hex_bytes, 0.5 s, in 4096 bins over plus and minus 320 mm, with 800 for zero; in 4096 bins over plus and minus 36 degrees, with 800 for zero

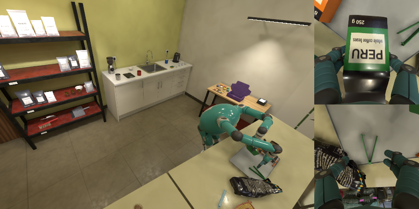R 1051 1091 659, 0 100 -1, 87 1 48, 83, tips 0 -51 145, 12 49 146, -12 49 146. L 1066 1079 852, 4 100 -3, -28 -2 -96, 80, tips 0 49 146, 12 -48 147, -12 -48 147. Base. Camera 1227, 5 59 81, 100 -8 0

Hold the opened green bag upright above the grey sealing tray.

8298228548008008005718008008008008008008008008007B278C7FC7954493978098007F77FD8008087FE8008087FD800800800
